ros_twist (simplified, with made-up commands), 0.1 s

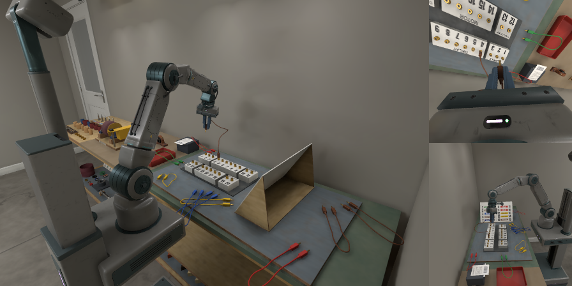R 612 159 262, 7 22 -97, -39 91 17, 12. Base. Camera -260 -674 629, 69 62 -36, 65 -75 -4

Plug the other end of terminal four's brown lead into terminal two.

twist: {linear: {x: -0.062, y: 0.159, z: -0.131}, angular: {x: 0.12, y: -0.55, z: -0.23}}
gripper: {position: 0.000}
cmd_vel: {linear: {x: 0.000, y: 0.000}, angular: {z: 0.00}}
